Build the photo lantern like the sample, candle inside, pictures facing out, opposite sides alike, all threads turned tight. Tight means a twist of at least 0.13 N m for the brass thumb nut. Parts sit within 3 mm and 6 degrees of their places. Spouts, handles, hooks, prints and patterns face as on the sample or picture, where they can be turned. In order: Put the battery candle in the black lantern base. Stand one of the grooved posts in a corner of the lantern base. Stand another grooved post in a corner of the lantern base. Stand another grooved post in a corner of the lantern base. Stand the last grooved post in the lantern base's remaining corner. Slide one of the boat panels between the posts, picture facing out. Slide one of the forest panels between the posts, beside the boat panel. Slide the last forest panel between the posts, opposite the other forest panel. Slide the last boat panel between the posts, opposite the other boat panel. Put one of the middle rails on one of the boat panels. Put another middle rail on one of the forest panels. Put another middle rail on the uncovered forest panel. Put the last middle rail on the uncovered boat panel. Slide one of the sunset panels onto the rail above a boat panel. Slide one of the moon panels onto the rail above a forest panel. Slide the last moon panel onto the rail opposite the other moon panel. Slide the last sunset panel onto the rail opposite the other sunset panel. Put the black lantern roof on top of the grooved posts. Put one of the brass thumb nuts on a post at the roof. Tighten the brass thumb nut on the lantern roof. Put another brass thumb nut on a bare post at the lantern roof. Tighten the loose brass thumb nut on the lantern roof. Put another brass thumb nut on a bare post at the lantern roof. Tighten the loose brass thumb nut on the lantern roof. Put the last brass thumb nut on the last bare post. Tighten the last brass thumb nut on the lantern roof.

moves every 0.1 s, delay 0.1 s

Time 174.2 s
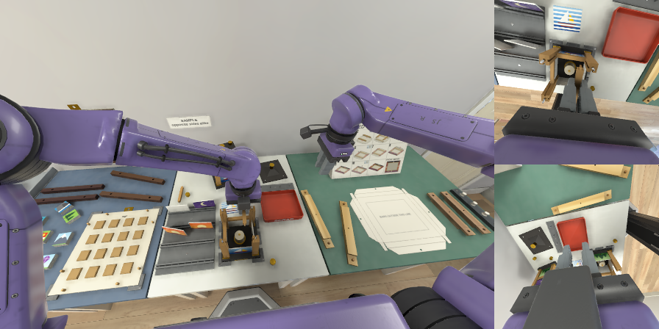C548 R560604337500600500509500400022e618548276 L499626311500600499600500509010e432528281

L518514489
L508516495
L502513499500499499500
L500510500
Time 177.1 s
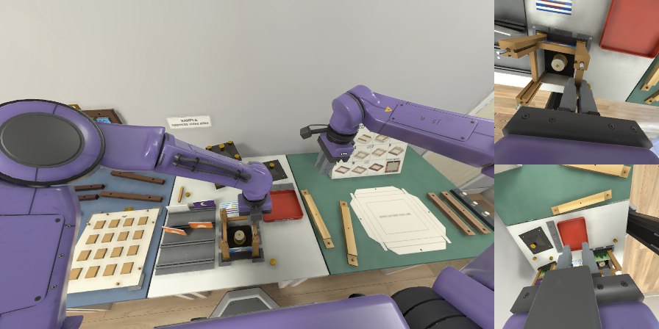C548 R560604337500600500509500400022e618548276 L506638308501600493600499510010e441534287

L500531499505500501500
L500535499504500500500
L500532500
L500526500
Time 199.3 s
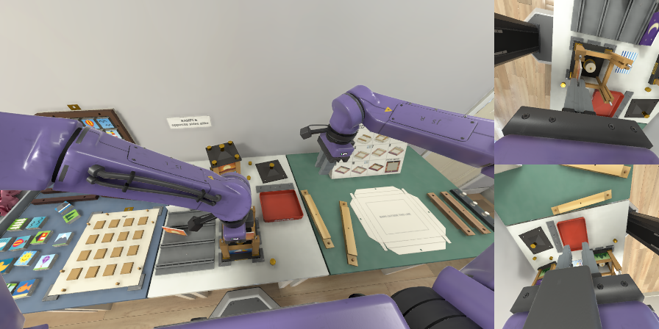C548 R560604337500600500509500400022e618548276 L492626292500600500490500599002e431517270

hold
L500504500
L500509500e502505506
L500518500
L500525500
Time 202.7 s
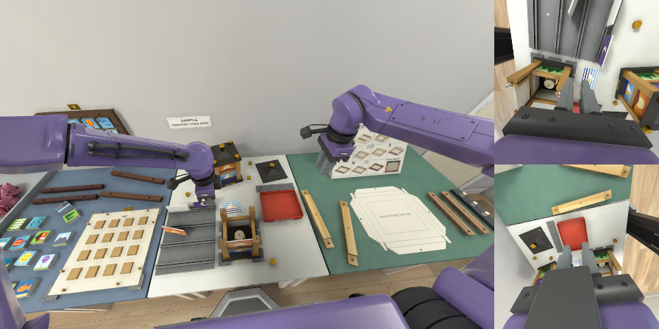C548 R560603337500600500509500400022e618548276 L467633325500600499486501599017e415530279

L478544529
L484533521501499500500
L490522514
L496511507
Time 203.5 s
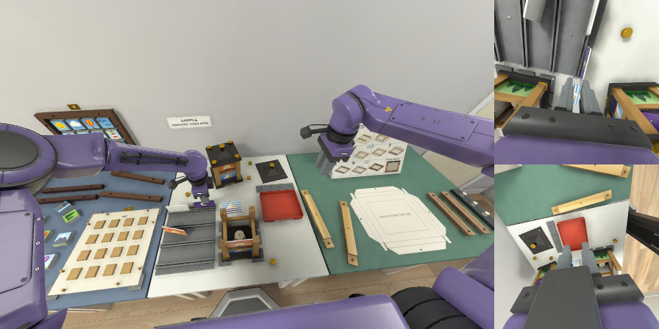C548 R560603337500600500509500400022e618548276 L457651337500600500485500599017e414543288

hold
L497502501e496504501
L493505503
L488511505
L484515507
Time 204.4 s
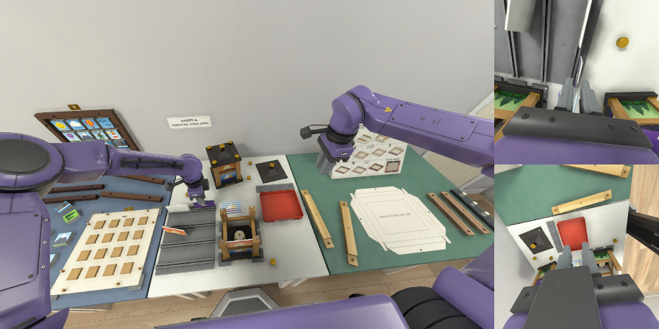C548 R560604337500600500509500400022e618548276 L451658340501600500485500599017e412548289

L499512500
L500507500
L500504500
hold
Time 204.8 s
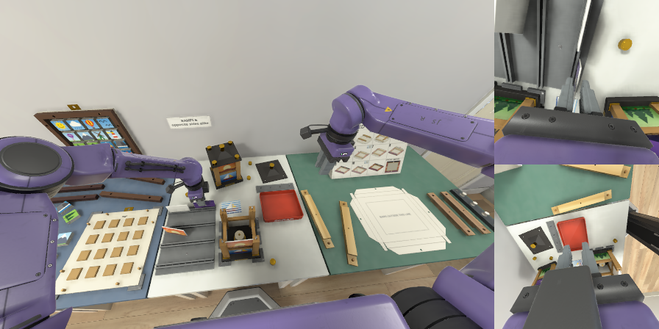C548 R560604337500600500509500400022e618548276 L451662340500600500485500599017e412551290

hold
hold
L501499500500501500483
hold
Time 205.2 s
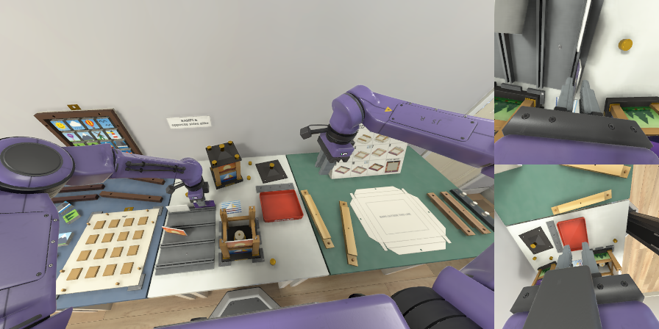C548 R560604337500600500509500400022e618548276 L451663340500600500485500599014e412551291

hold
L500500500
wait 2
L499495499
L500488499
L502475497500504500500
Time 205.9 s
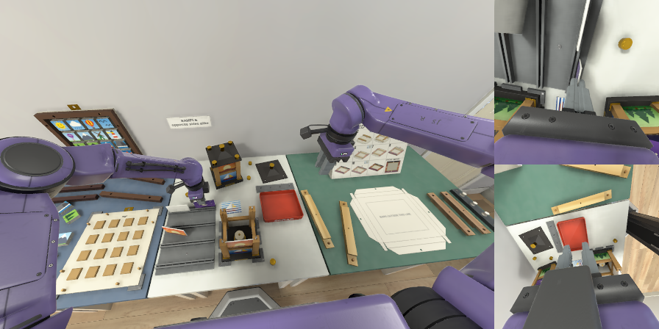C548 R560604337500600500509500400022e618548276 L451662340500600500486500599002e412551291

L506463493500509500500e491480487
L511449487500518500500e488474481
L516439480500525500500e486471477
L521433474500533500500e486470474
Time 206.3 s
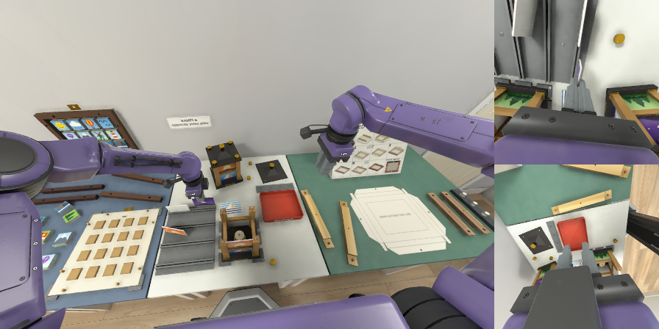C548 R560604337500600500509500400022e618548276 L452651338500600500495500600002e410545286

L524431471500538500500e487472474
L526436468499543500500e489478476
L528442465499546500500e491483480
L531455462499550500500e493491487
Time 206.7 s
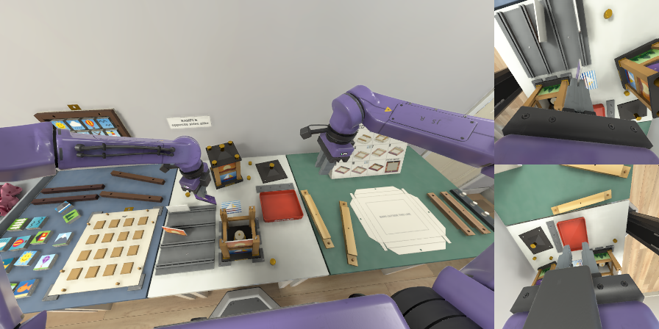C548 R560604337500600500509500400022e618548276 L460629329501600501536499593002e405535278

L533468460499553500500e496496493
L534482458499555500500e499502501
L533492460500553500500e502505506
L528501466500545500500e503508510
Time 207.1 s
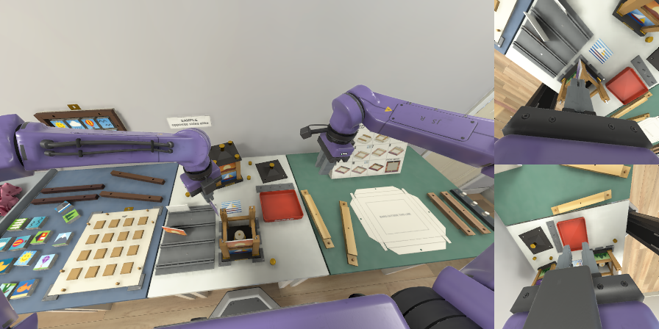C548 R560603337500600500509500400022e618548276 L471616316500600500583500556002e404532274

L522509474500535500500e504509511
L513514484499522499500
L507516491499511499500
L502514496
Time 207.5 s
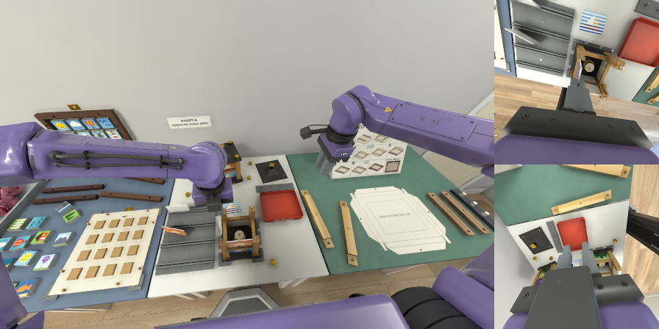C548 R560604337500600500509500400022e618548276 L479617306500600500599500514002e405535278

L501510499500501500500
L500505500
hold
hold
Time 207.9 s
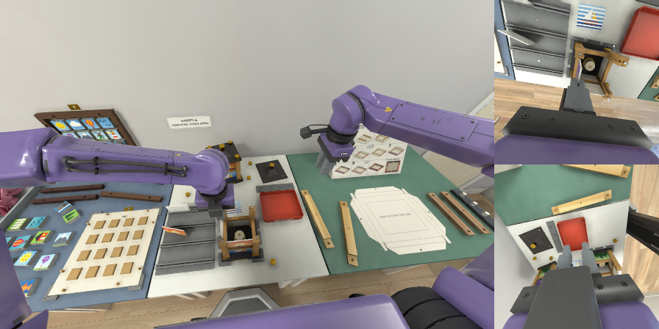C548 R560604337500600500509500400022e618548276 L480621305500600499600500510002e405537279

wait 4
L500501500
L500504501500499500500
L499506501
L499507501
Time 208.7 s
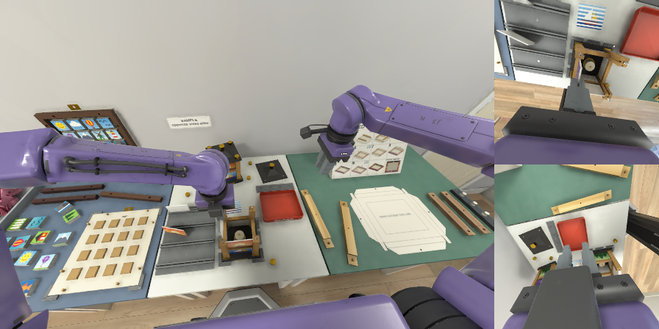C548 R560604337500600500509500400022e618548276 L480622305500600499599500510002e405537279

L499507501
L500507500
L500507500
hold
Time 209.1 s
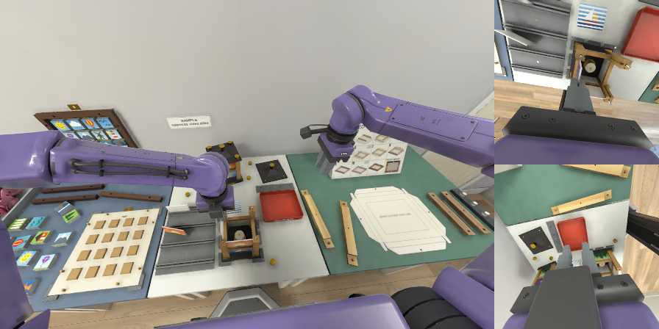C548 R560604337500600500509500400022e618548276 L479624306500600499599500511002e406538280

hold
hold
L500504499
L500509499
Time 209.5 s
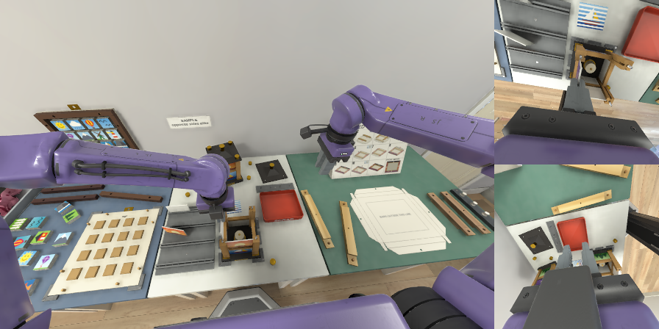C548 R560604337500600500509500400022e618548276 L479626306500600499599500511002e406538281

L500519499
L500526500
L500529500
L500527500
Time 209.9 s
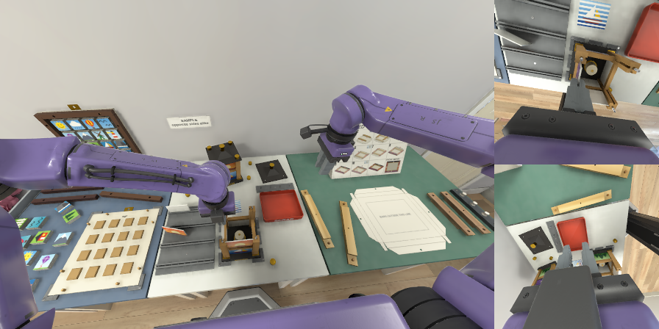C548 R560604337500600500509500400022e618548276 L479632305500600499599500511002e407540282

L500521500e502511508
L500515500e501509506
L500509500e501507504
L500506500
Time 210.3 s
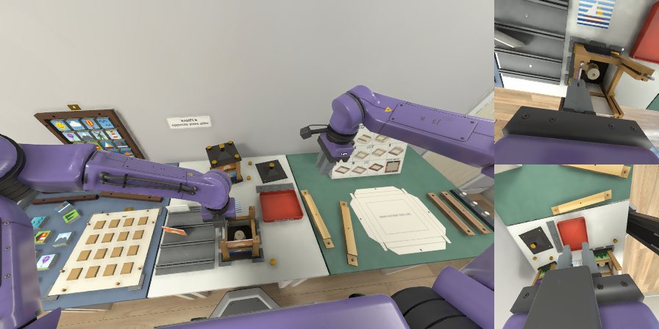C548 R560604337500600500509500400022e618548276 L479639305500600499599500511002e408544285

hold
hold
hold
L500500500500499500512
hold
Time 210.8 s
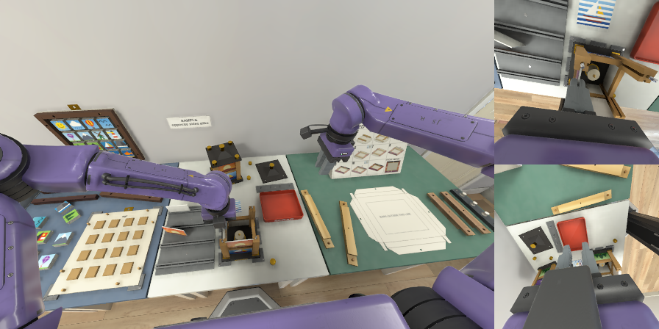C548 R560604337500600500509500400022e618548276 L479640306500600500599500511002e408545286

hold
hold
L500497500
L500493500
L498484501500499500500
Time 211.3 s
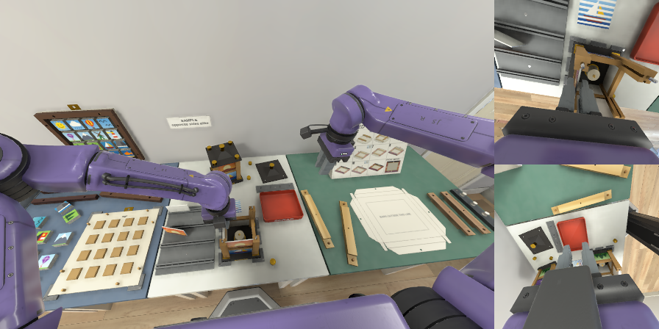C548 R560604337500600500509500400022e618548276 L480640305500600499599500512014e409545286

L495475502500496500500
L487470506500489500503
L476473512500479500500
L463485519500467500500e477491479
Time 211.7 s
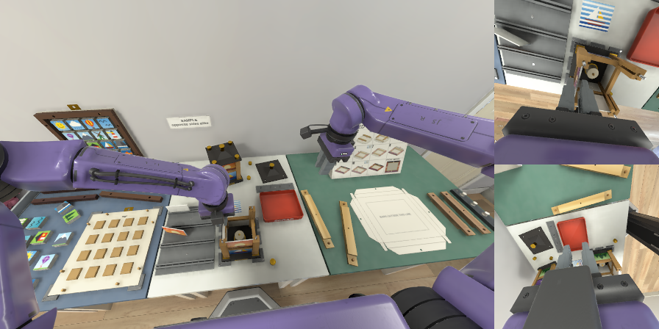C548 R560604337500600500509500400022e618548276 L478633306500600500599500516017e406541282

L451502525500456500500e475498481
L443518529500449500500e476504484
L439529532500445500500e480508489
L438534532500444501500e484510493
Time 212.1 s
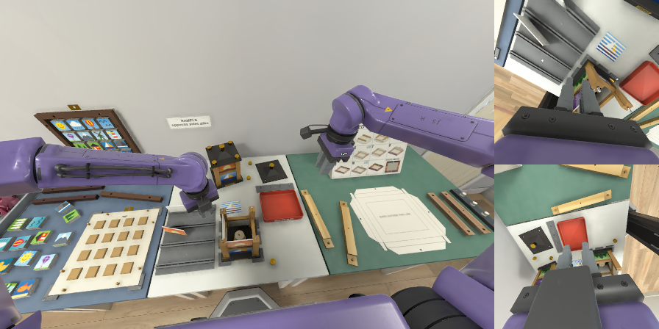C548 R560604337500600500509500400022e618548276 L463632314501600500581499558017e398539276

L438536532500444501500e487512497
L441535530500447501500
L446532527500452501500
L457526522500462501500
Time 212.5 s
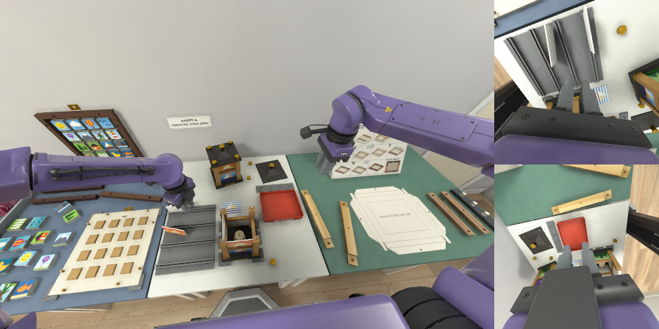C548 R560604337500600500509500400022e618548276 L443643325501600500529500596017e393543274

L470518516500473501500
L483511509501484501500
hold
L498501501
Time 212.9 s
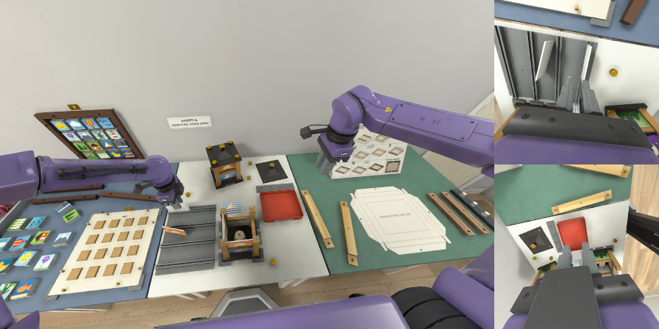C548 R560604337500600500509500400022e618548276 L430651331500600499491501600017e393546275

L500499501500500500500
hold
L500500500
hold
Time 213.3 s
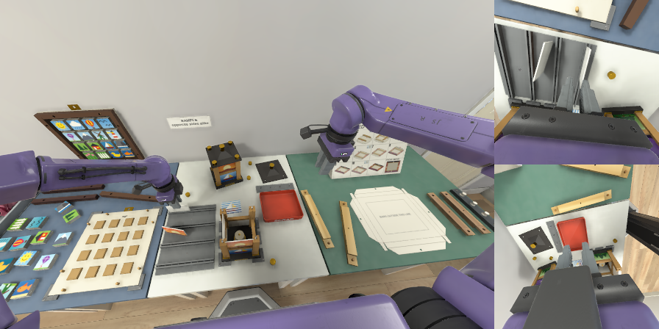C548 R560604337500600500509500400022e618548276 L430651331500600500489500599017e393546275

hold
hold
L497502502
L494505503
L488511506
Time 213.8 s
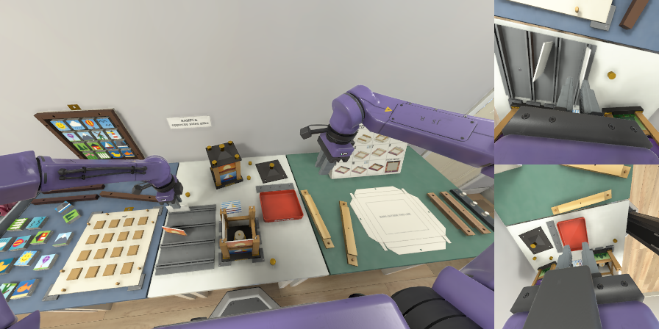C548 R560604337500600500509500400022e618548276 L429651331500600500489500599017e392546275

L485516506
L485519506e494516503
L488520505500501500500
L493518504
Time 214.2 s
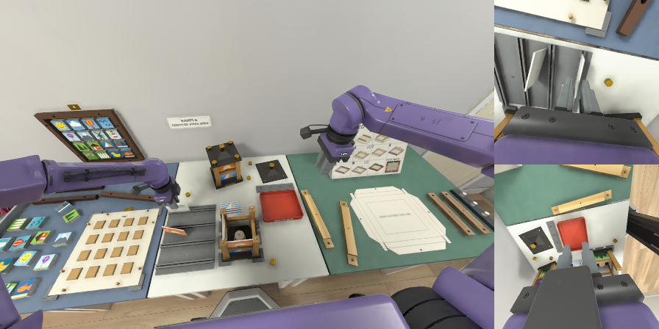C548 R560604337500600500509500400022e618548276 L425657333500600500489500599017e392549276

L497516502
L500511501
L500507500
L500503500
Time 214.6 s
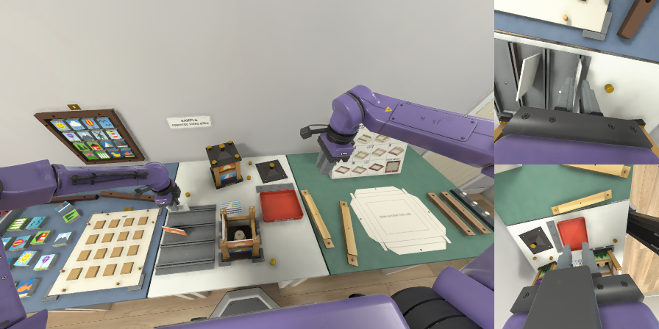C548 R560604337500600500509500400022e618548276 L424662334500600499490501600017e391553278

hold
hold
L500500499500500500483
hold
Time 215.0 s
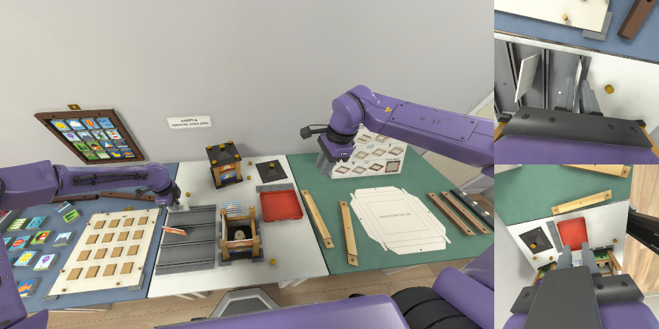C548 R560604337500600500509500400022e618548276 L424662334500600500490500600017e391554278

hold
L500500500
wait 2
L500495500
L501489499
L506478498500503500500
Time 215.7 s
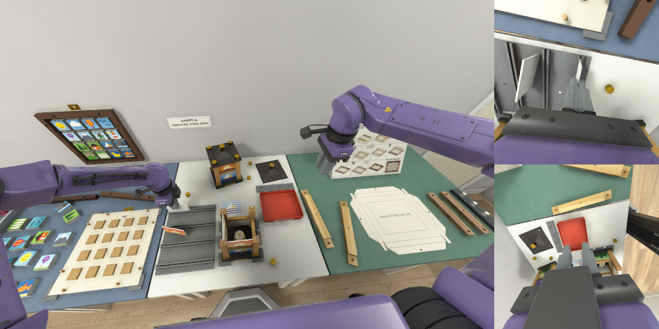C548 R560604337500600500509500400022e618548276 L424662334500600500490500600002e391554278

L513468496500507500500
L525459492500514500500
L537453488500520500500e503478490
L547451484500526500500
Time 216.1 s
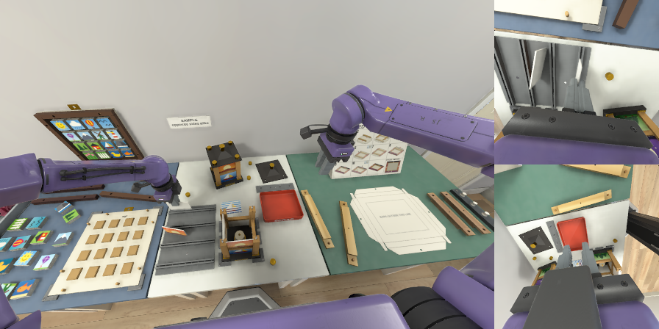C548 R560604337500600500509500400022e618548276 L429651333500600500500500600002e392548276

L554451482500529500500
L557451481500531500500
L558451481499532500500
L559452481499532500500e519482502
